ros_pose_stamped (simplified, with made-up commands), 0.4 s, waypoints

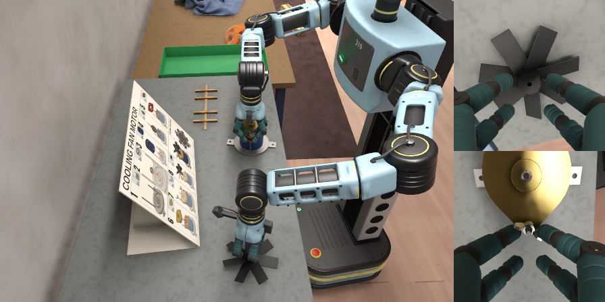R 436 70 107, 0 0 -100, -95 30 1, 15, tips 19 -16 131, 19 16 131, -19 15 131, -19 -15 131. L 512 425 63, 0 0 -100, -49 -87 0, 32, tips 19 24 131, 19 -24 131, -19 -24 131, -19 24 131. Base. Camera 623 884 866, -10 -70 -70, -99 17 -3
right_pose: {position: {x: 0.4360, y: 0.0702, z: 0.1065}, orientation: {x: 0.592, y: -0.806, z: -0.002, w: 0.001}}
right_gripper: {position: 0.0150}
right_thumb: {thumb_x: 0.0187, thumb_y: -0.0156, thumb_z: 0.1313}
right_index: {index_x: 0.0186, index_y: 0.0156, index_z: 0.1314}
right_middle: {middle_x: -0.0186, middle_y: 0.0149, middle_z: 0.1309}
right_ring: {ring_x: -0.0186, ring_y: -0.0145, ring_z: 0.1305}
left_pose: {position: {x: 0.5116, y: 0.4251, z: 0.0626}, orientation: {x: -0.967, y: 0.254, z: 0.000, w: 0.002}}
left_gripper: {position: 0.0319}
left_thumb: {thumb_x: 0.0186, thumb_y: 0.0240, thumb_z: 0.1313}
left_index: {index_x: 0.0186, index_y: -0.0241, index_z: 0.1313}
left_middle: {middle_x: -0.0186, middle_y: -0.0239, middle_z: 0.1312}
left_ring: {ring_x: -0.0186, ring_y: 0.0241, ring_z: 0.1313}
base: {forward: 0.0000, left: 0.0000, turn_left: 0.000}

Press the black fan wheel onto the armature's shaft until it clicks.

right_pose: {position: {x: 0.4374, y: 0.0699, z: 0.1051}, orientation: {x: 0.572, y: -0.820, z: -0.002, w: 0.001}}
right_gripper: {position: 0.0000}
right_thumb: {thumb_x: 0.0189, thumb_y: -0.0142, thumb_z: 0.1307}
right_index: {index_x: 0.0186, index_y: 0.0127, index_z: 0.1313}
right_middle: {middle_x: -0.0186, middle_y: 0.0151, middle_z: 0.1310}
right_ring: {ring_x: -0.0186, ring_y: -0.0146, ring_z: 0.1305}
left_pose: {position: {x: 0.5118, y: 0.4249, z: 0.0626}, orientation: {x: -0.967, y: 0.253, z: 0.000, w: 0.003}}
left_gripper: {position: 0.0311}
left_thumb: {thumb_x: 0.0186, thumb_y: 0.0238, thumb_z: 0.1306}
left_index: {index_x: 0.0186, index_y: -0.0235, index_z: 0.1310}
left_middle: {middle_x: -0.0186, middle_y: -0.0235, middle_z: 0.1310}
left_ring: {ring_x: -0.0186, ring_y: 0.0234, ring_z: 0.1310}
base: {forward: 0.0003, left: -0.0001, turn_left: 0.000}
